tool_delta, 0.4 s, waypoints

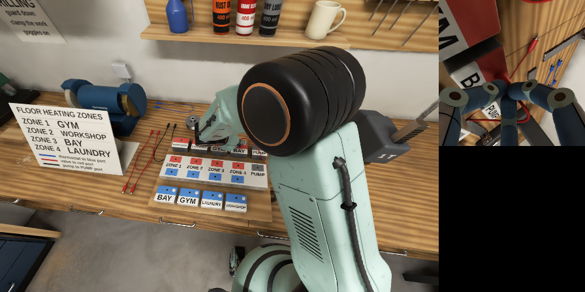R 91 573 427, 54 73 42, 56 -68 46, 3, tips 0 -15 147, 7 0 143, -7 0 143. Base. Camera 675, 0 82 58, 100 0 0

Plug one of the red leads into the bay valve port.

R498500498500500500502t500503501i485495490m516496490 B500500500
